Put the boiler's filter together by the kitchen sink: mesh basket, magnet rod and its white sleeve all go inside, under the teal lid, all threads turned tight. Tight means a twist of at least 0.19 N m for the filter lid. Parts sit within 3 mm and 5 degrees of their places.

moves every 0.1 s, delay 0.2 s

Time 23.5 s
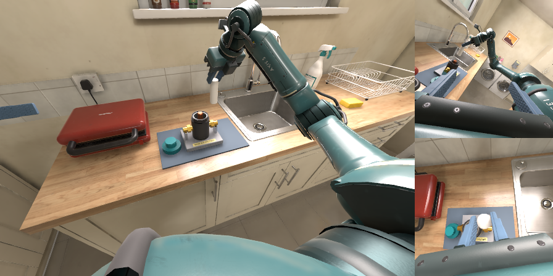C542 R495552384469582549584500554028e563557331 L421533301588507546545464419110e387592239

R482514487
R492510494
R498503498
hold
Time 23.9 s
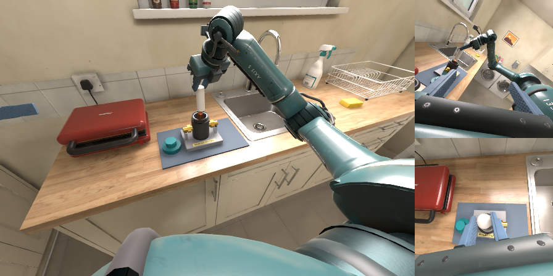C542 R486556378467582548583500556028e559559331 L421533301588507546545464419110e387592239

hold
R500505500
R500509499
R500510499
R500511500
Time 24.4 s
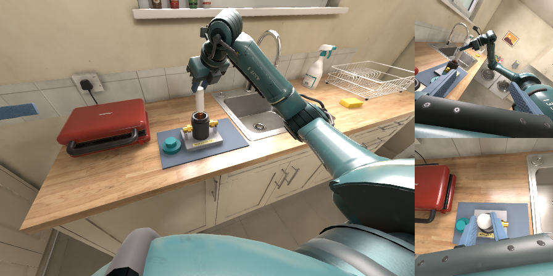C542 R486557377467582547582500557028e560560331 L421533301588507546545464419110e387592239

R500517500500499500500
R500523500
R500530500
R500533500
